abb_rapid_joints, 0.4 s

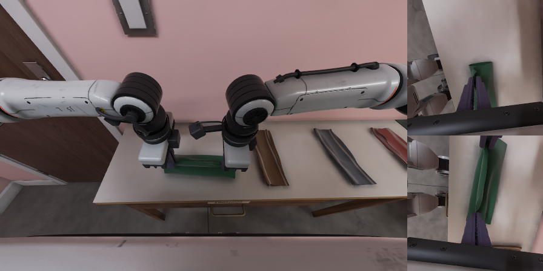R joints 94 28 -93 125 88 -87 9, 336 -70 880, 7 0 -100, 100 -4 7, 2. L joints 88 35 -88 127 -94 92 0, 343 102 880, 7 0 -100, 100 -4 7, 7. Torso joints 310. Base. Head 0 52. Camera 145 0 1272, 61 0 -79, 0 -100 0
T_ROB_R: MoveAbsJ [93.9,28.1,-93.1,124.9,88.2,-87.5,9.0], vmax, fine, tool0;
T_ROB_R: g_MoveTo 2.1;
T_ROB_L: MoveAbsJ [88.3,35.0,-87.7,127.1,-94.4,92.1,-0.2], vmax, fine, tool0;
T_ROB_L: g_MoveTo 7.0;
Set_torso [310.2];
Set_base [0.0,0.0,0.0];
Set_head [0.0,52.1];

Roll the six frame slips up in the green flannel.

T_ROB_R: MoveAbsJ [93.0,27.2,-94.6,130.1,84.4,-87.1,15.3], vmax, fine, tool0;
T_ROB_R: g_MoveTo 3.5;
T_ROB_L: MoveAbsJ [87.8,35.0,-89.7,132.4,-97.4,91.2,5.2], vmax, fine, tool0;
T_ROB_L: g_MoveTo 5.2;
Set_torso [311.6];
Set_base [-0.1,0.0,0.0];
